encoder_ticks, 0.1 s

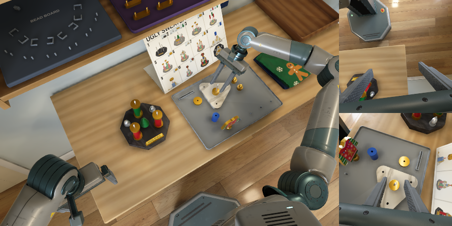R joints 107 62 -109 93 -56 77 -74, 584 -353 78, -7 45 -89, 99 15 0, 49. L joints 151 54 -115 119 -48 98 -120, 405 297 312, 0 0 -100, 0 100 0, 128. Torso joints 558. Base. Camera 204 151 1054, 36 -22 -91, -55 -84 -1
3266,2756,810,3105,1408,2928,1210,49,3770,2667,734,3406,1498,3158,681,128,558,0,0,2048

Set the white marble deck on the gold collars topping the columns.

3242,2759,807,3108,1398,2906,1201,46,3770,2666,734,3405,1498,3158,680,128,557,0,0,2048
